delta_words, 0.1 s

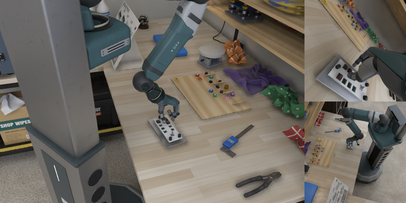R 80 717 853, 4 100 -9, 91 0 40, 12, tips 15 27 125, 15 66 126, 6 44 74. Base. Camera 761, 1 59 81, 100 -2 0

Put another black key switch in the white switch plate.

R right 10 up 11 away 8 ccw 1 open 4t500497500i500503500m500500499 B500500500
